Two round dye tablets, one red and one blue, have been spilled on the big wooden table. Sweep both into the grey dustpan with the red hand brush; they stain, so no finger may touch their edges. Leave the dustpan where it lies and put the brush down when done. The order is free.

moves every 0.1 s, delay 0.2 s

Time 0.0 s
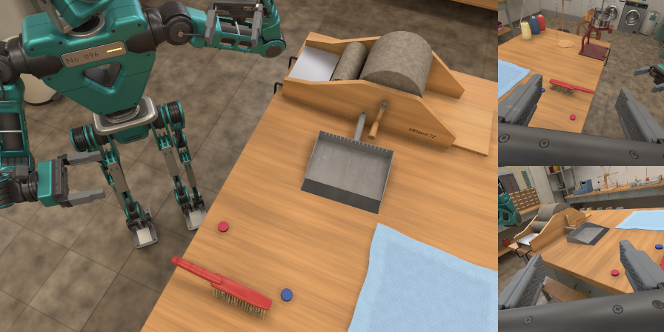C556 R412681364596507526526504404094e328724398 L488634421486529405402506517094e515687490

hold
Le501501495
Le503502487
Le503503482
Le503502480
Le503502478
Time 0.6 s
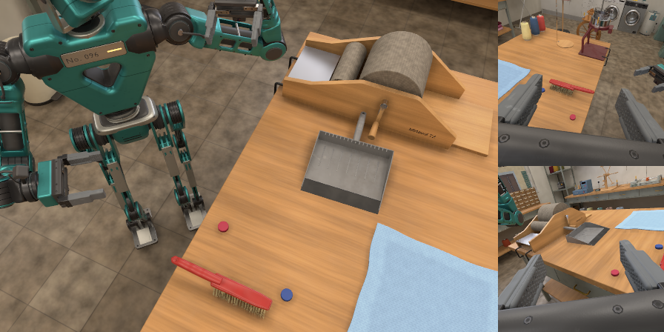C556 R412681364596507526526504404094e328724398 L488634421486529405402506517094e515687487

Le503502477
Le502501477
Le502500476
Le501499475
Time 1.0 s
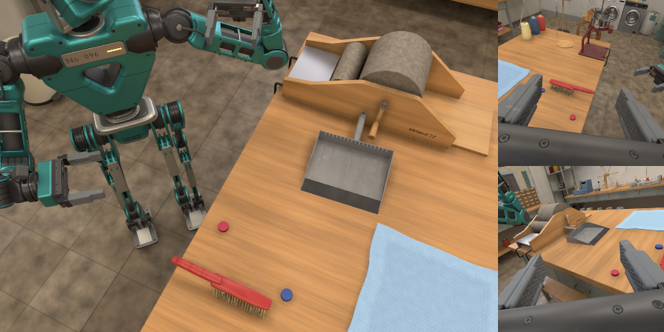C556 R412681364596507526526504404094e328724398 L488634421486529405402506517094e516688478

L503501495501498500500
L507504486502495501500
L511507474503492502500
L513509463504490503500
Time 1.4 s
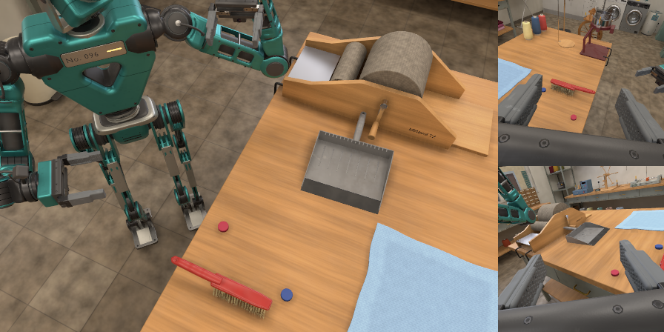C556 R412681364596507526526504404094e328724398 L489634419488530405401506515094e517688469

L512512456504489503500
L509516452504488503500
L503519451504489503500
L497522453504489503500e509478500
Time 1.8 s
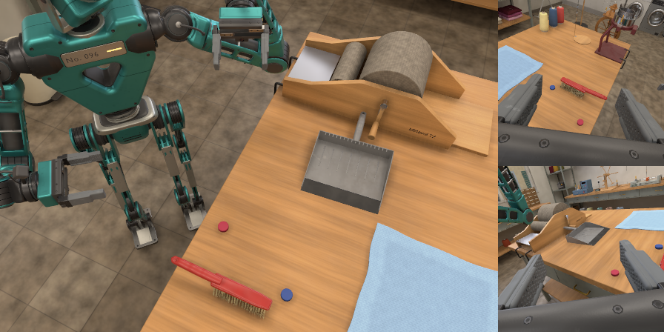C556 R412681364596507526526504404094e328724398 L494639403501535406400501500094e517687472

L493526457504490503500e506485483
L489529460503490503500e501496468
L485532463503490503500e495506458
L480536468504489503500
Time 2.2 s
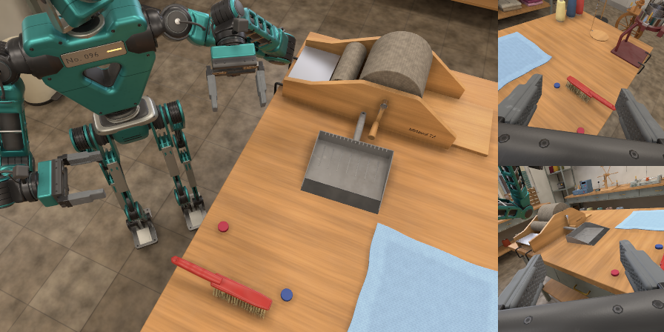C556 R412681364596507526526504404094e328724398 L492649383514542410401497484094e521679471

L478540472504488503500
L477543476505488504500e482517459
L478544478506487504500e486507465
L481543477506485504500e487497466
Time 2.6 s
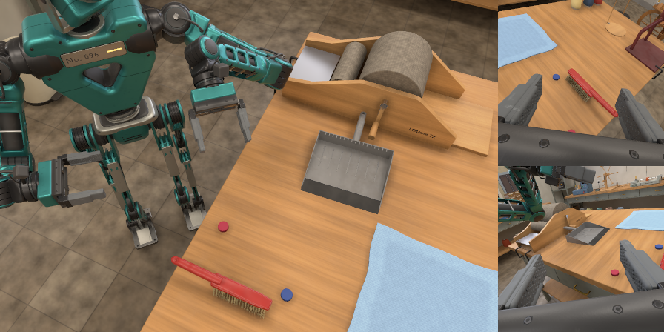C556 R412681364596507526526504404094e328724398 L484666369527548417406494467094e516684452

L484542473506484504500e486493464
L487540468506485504500e480498463
L490538464506486504500e478497464
L490537462506486504500e478489464
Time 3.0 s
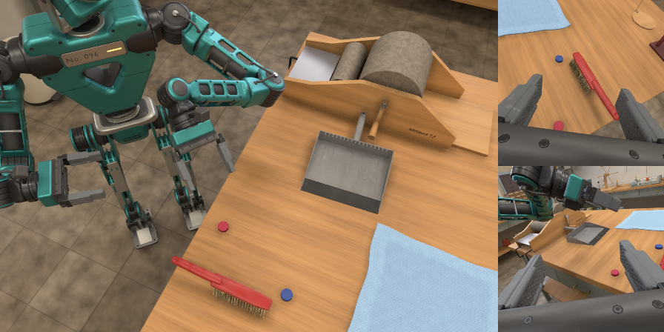C556 R412681364596507526526504404094e328724398 L476685358541557429416493446094e510684436

L491535462506486504500e477485465
L492536463506486505500e475484467
L493537464506487505500e472483468
L495537465506487505500e468484469
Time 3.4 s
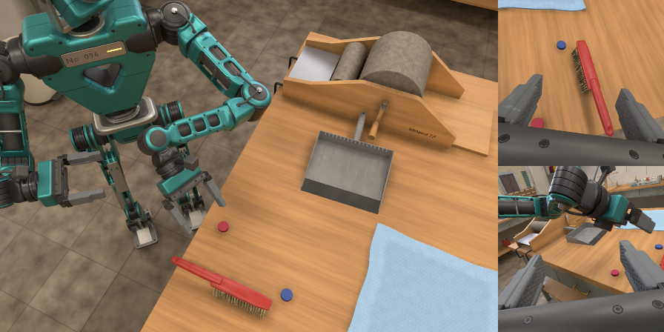C556 R412681364596507526526504404094e328724398 L472701341552565445431494428094e500681420

L497538467506486505500e464485471
L499539471506487505500e461490474
L502535477505488505500
L504528485503491504500
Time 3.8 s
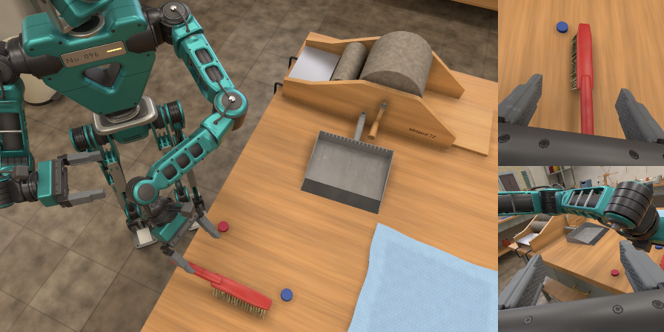C556 R412681364596507526526504404094e328724398 L471717326558573463448498414094e486674406

L504520493502495503500
L502511498
L500504500
hold
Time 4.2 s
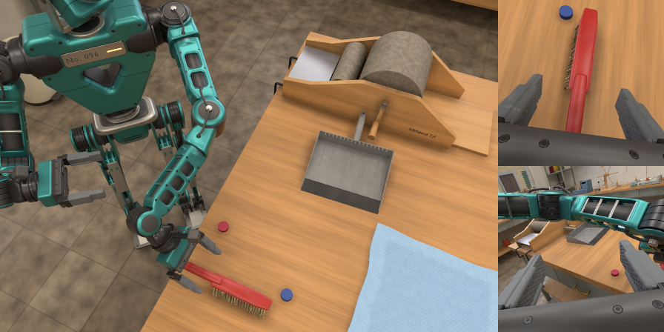C556 R412681364596507526526504404094e328724398 L472727320559576474459500409094e473675400

hold
L504510498500500500460
L509519496500500500460
L511524495500500500460
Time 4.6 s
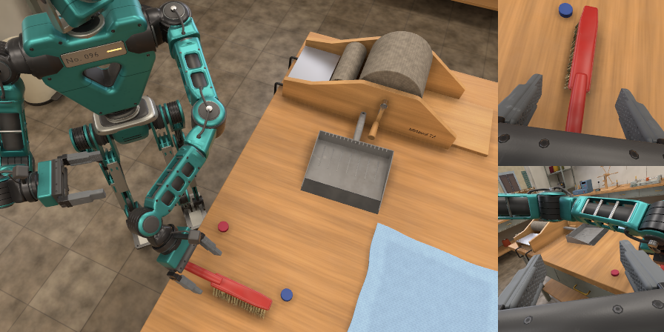C556 R412681364596507526526504404094e328724398 L472728320558577473459500409094e473675401

L511524495500500500460
L509520496500500500460
L506514497500500500460
L502508499500500500460
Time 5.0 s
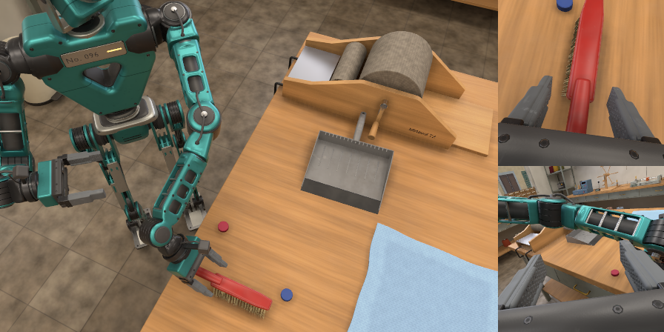C556 R412681364596507526526504404094e328724398 L477738318559577474459500409067e469679401

L501502500500500500460
L501499500500500500460
L501499500500500500464
hold
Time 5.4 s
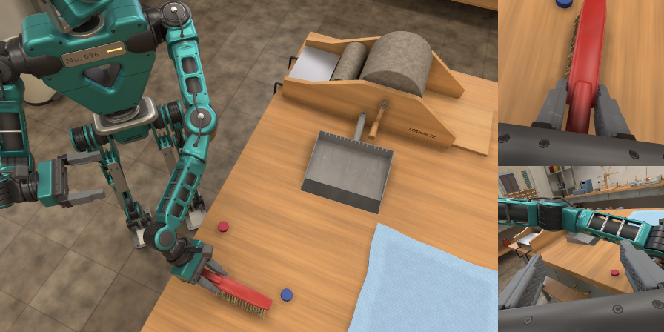C556 R412681364596507526526504404094e328724398 L478741318559577474459500409036e467681400

hold
hold
hold
hold
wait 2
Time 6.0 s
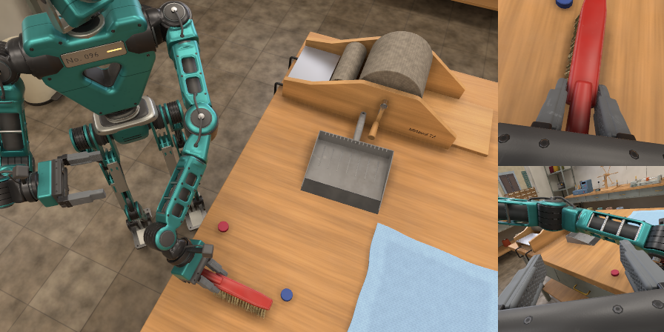C556 R412681364596507526526504404094e328724398 L478741318558577474459500409036e467681400

L497492505500503500500
L495485512500506500500
L494484520500511500500
L492487526500515500500
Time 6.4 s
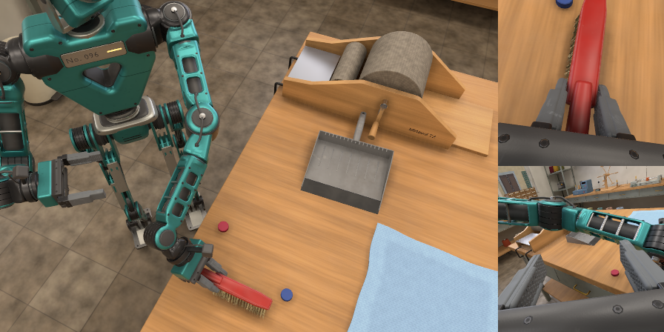C556 R412681364596507526526504404094e328724398 L478740319558577473457500410036e470680401

L492491529500518500500
L493495529500519500500
L494498528500519500500
L495500527500518499500
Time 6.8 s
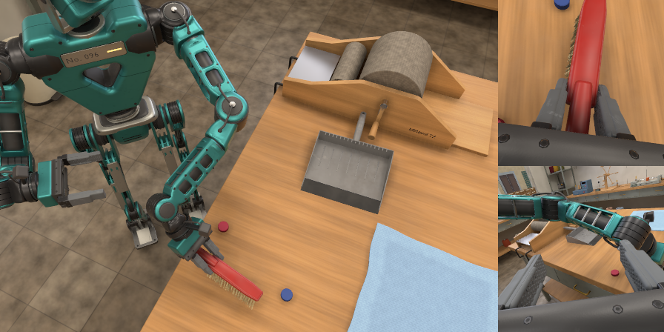C556 R412681364596507526526504404094e328724398 L475734329551577461439500420036e489679410

L495500526500518499500
L496500525500519500500
L497500524500519500500
L497501523500518500500
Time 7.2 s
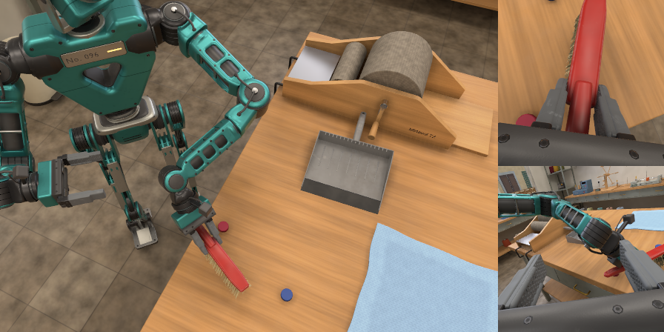C556 R412681364596507527526504404094e328724398 L473734341538577449420500441036e502678421

L497500522500518500500
L497499522500518500500e517492526
L498499522500518500500e516489526
L498500521499518500500e515489527
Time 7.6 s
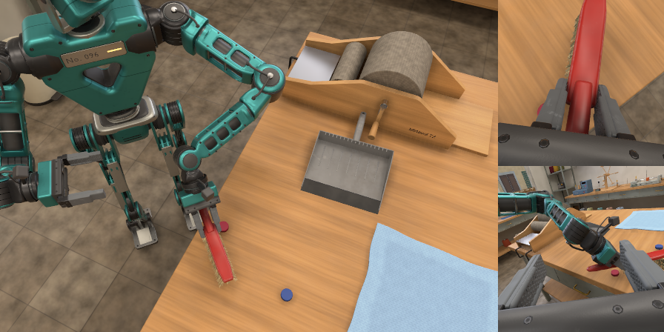C556 R412681364596507526526504404094e328724398 L471734351522577440406500466036e512676433

L498500520499518500500e513491527
L498500519500518500500
L498500518500518500500
L498499517500518500500
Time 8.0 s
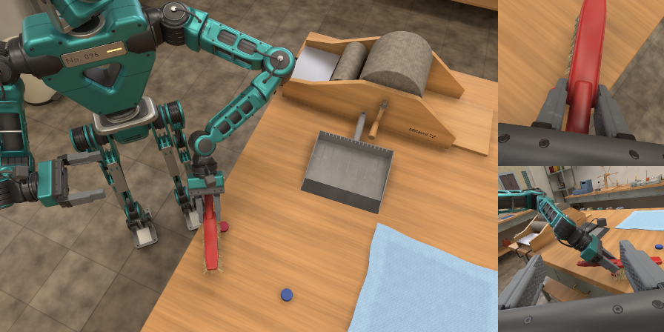C556 R412681364596507526526504404094e328724398 L470734360504577436400500493036e518671445

L498499517500518500500
L498500517500518500500
L498500515499518500500
L498500514499517500500e503486511
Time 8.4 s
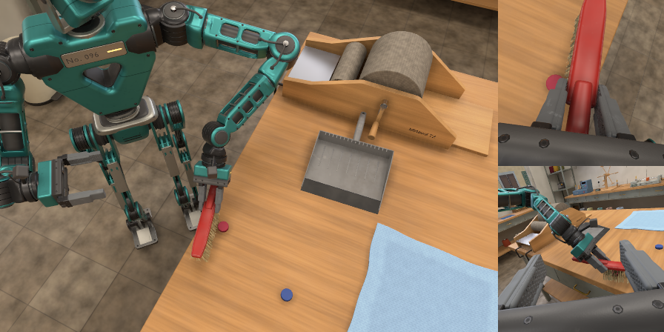C556 R412681364596507526526504404094e328724398 L469734368486577438402500521036e522667455

L498499511499515500500e502487507
L499499508500511500500
L499500505500506500500
hold
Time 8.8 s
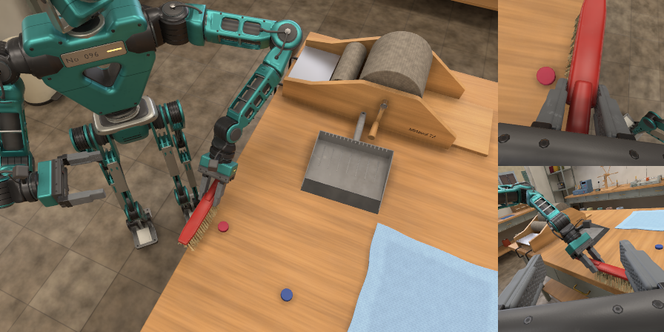C556 R412681364596507526526504404094e328724398 L468734374471577443411500546036e523662460

hold
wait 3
L500500501
hold
hold
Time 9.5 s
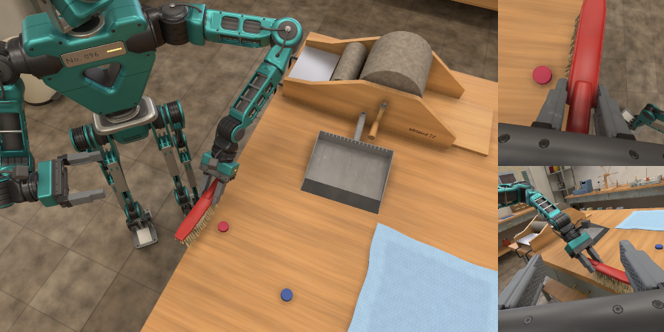C556 R412681364596507526526504404094e328724398 L468735375468577445414500550036e523661461

hold
L504507497499501500500
L510514493
L518513489
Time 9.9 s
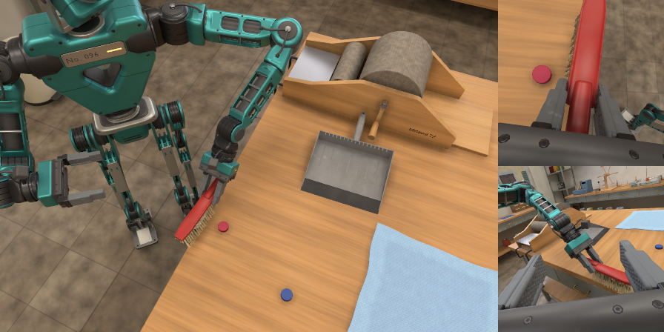C556 R412681364596507526526504404094e328724398 L468735375468577445414500550036e523661461

L524508486500501500500
L526503485500504500500e499497493
L526500485500506500500e499507498
L527499484499508500500e499514501
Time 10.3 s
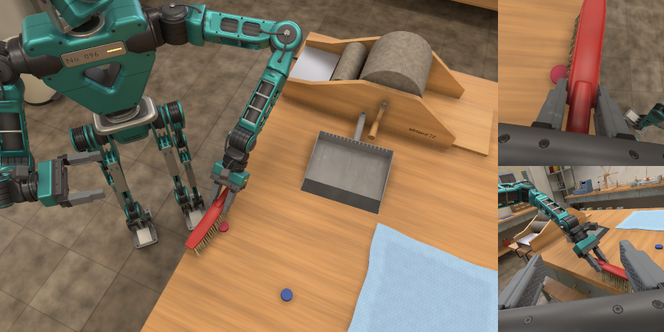C556 R412681364596507526526504404094e328724398 L477740370467577446415500552036e523661458

L533500480499507500500
L537499473499505500500
L537498470
L536499470499499500500
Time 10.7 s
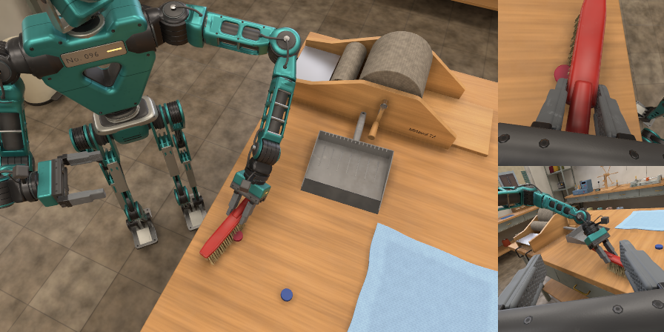C556 R412681364596507526526504404094e328724398 L490741362461577449421500561036e522665456

L536499471499495500500
L534499473499491500500
L530499477499487500500
L525500481500484499500
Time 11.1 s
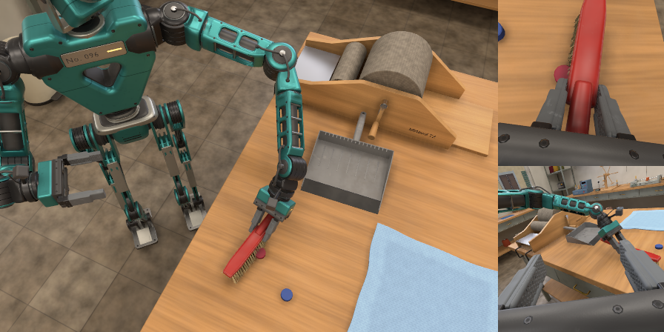C556 R412681364596507526526504404094e328724398 L506740349462577448419500558036e519670447

L518499486500482499500
L510499490500482500500
L506499493499482500500
L503499494499482500500
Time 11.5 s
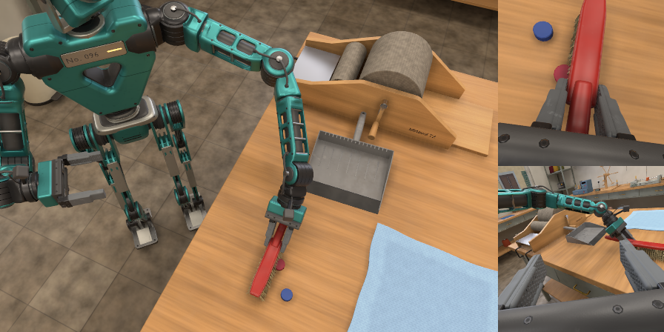C556 R412681364596507526526504404094e328724398 L515740341477577441407500536036e517670441

L500499496500482500500
L499499496500482500500
L498499496499483501500
L498499497499483501500e495484488
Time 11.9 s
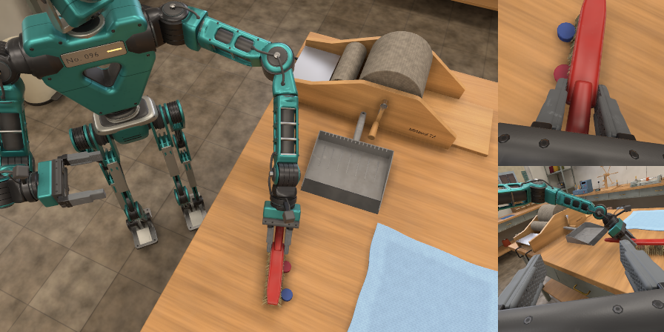C556 R412681364596507526526504404094e328724398 L517741339494577437400501510036e517664439

L498499497500483501500
L499499496500482501500
L501498495499482500500
L502499496499482500500
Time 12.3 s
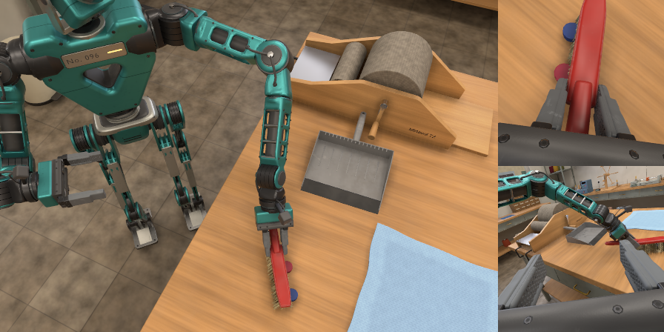C556 R412681364596507526526504404094e328725397 L516741337510577437401500484036e514657433

L504499497499482500500
L506499498499482500500
L508499499500482500500
L510499501500482500500
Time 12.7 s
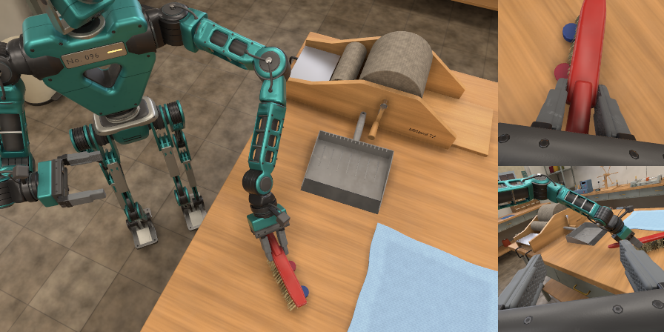C556 R412681364596507526526504404094e328724397 L517740336527577442409500458036e513661431

L512499505499482500500
L516499509499482500500
L520499514500482500500
L523500520500483500500e502499501
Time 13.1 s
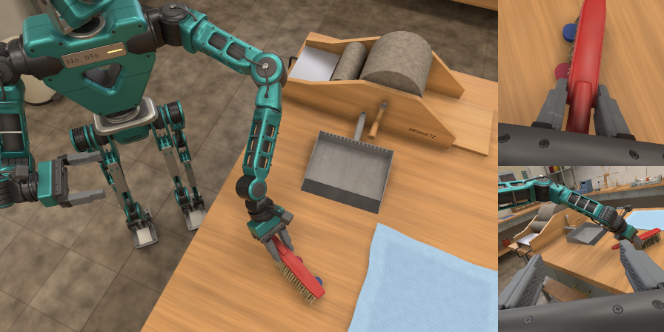C556 R412681364596507526526504404094e328724397 L521740336540577450422500437036e511663427

L525500526500484499500
L526499531500486499500
L525500534500488500500
L524499535500490500500
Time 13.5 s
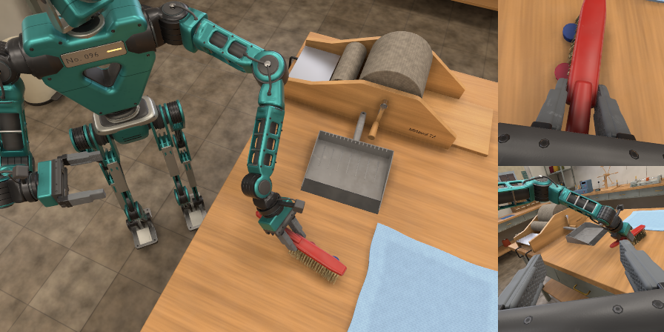C556 R412681364596507526526504404094e328724398 L532740346553577464444500417036e512662429

L522499537500491499500
L521499538500491499500
L519499536500493500500e510493524
L515499532500495500500e508493522
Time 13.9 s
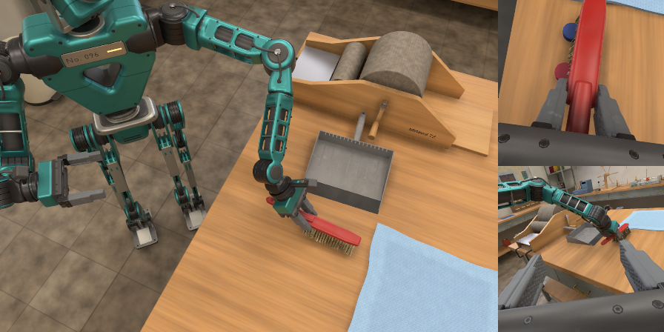C556 R412681364596507526526504404094e328724398 L542740362558577472457500410036e517662440

L511499525500496500500e506498518
L507500518500497500500
L504500510500498499500
hold
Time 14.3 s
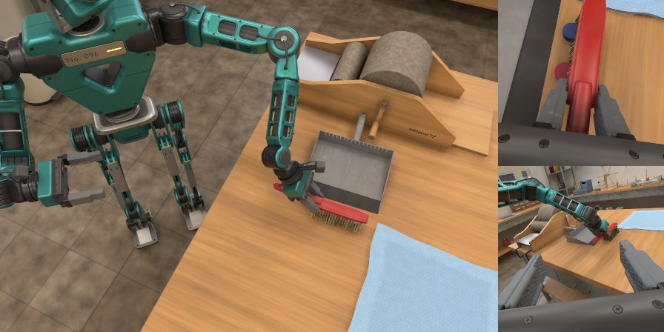C556 R412681365596507526526504404094e328724398 L548740375559577477464499407036e521660450

hold
hold
L501499504
L503498509
L503494509
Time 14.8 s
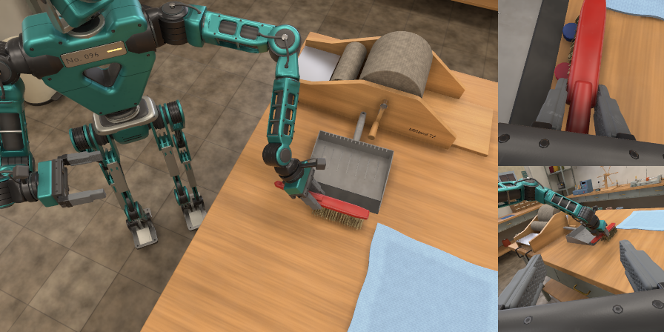C556 R412681364596507526526504404094e328724398 L549740377560577478465500406036e522660452

L502489506
L503487506
L504488508
L504491511
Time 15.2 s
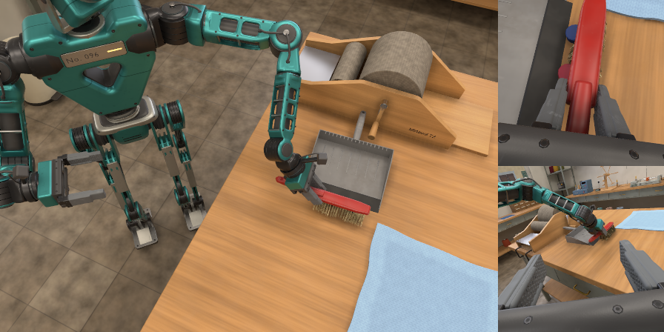C556 R412681364596507526526504404094e328724398 L550738380560577477465500406036e522659456

L504493512
L505495514
L506497515
L506499515
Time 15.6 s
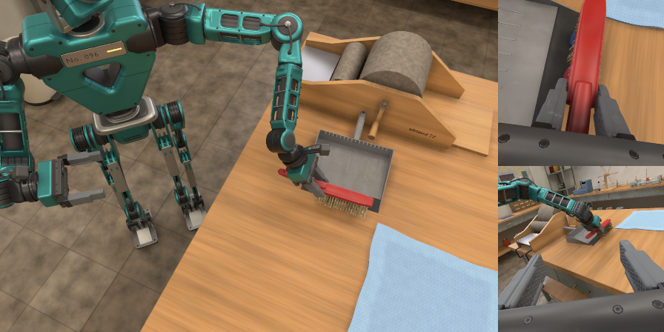C556 R412681364596507526526504404094e328724398 L552734384560577477465500406036e523658462

L506499515
L505499516
L505499515501499501500
L504498511
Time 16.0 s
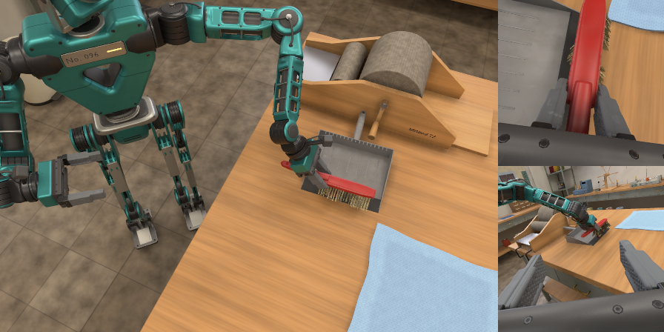C556 R412681364596507526526504404094e328724398 L554733390560576477465500406036e524657469

L502496503
L497493490
L491492477500500499500
L488496469
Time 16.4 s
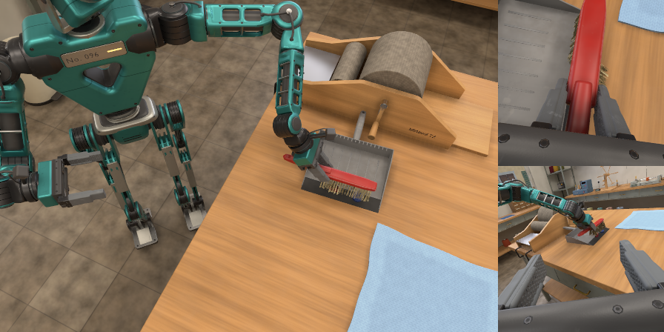C556 R412681364596507526526504404094e328724398 L556732395560577478465500406036e524657473

L488501470e499498468
L493501482e499498480
Le499499495
L500499500
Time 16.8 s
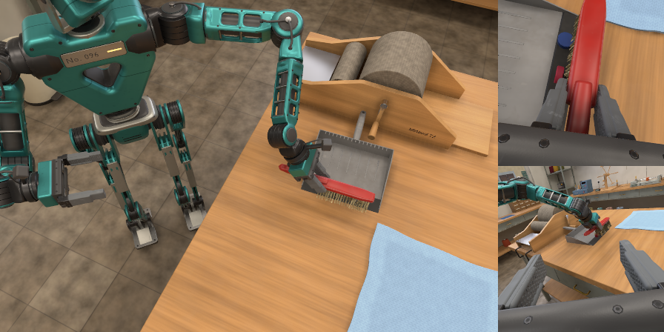C556 R412681364596507526526504404094e328724398 L552731384560577479466501406036e523657462

hold
L500500501
L502506506
L504513510
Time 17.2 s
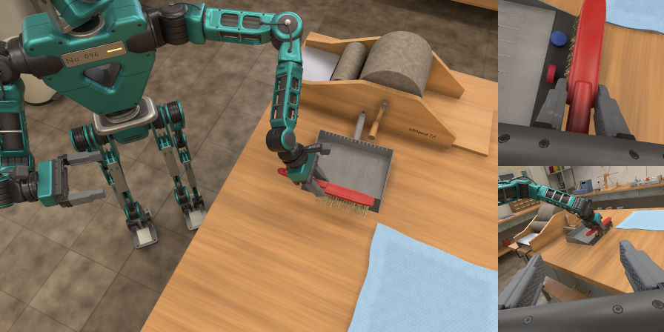C556 R412681364596507526526504404094e328724398 L551731382560577478465500406036e523657460

L504518508
L502519506
L504511512
L507502522
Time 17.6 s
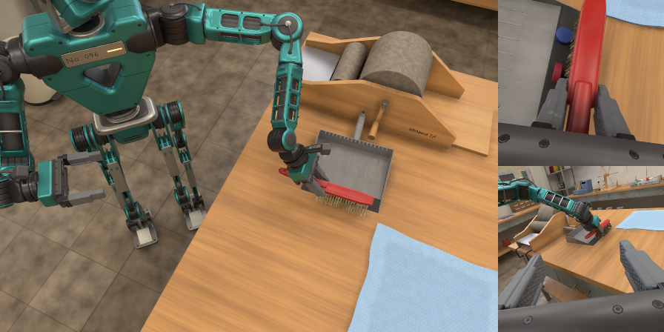C556 R412681364596507526526504404094e328724398 L552736385560577478465500406036e523658462

L510497528
L511496528
L509497524
L507499520
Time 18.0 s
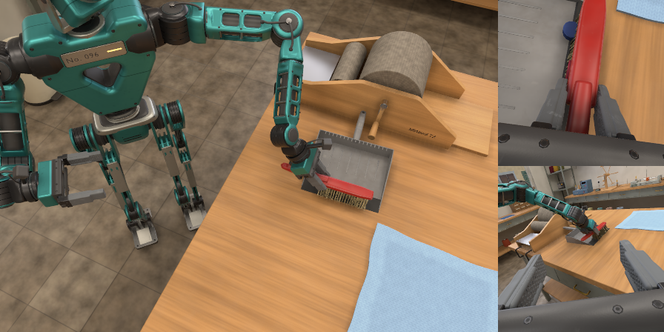C556 R412681364596507526526504404094e328724398 L555739393560577478465500406036e524659469

L506499515
L503498509
L498494497
L493489485500501499500
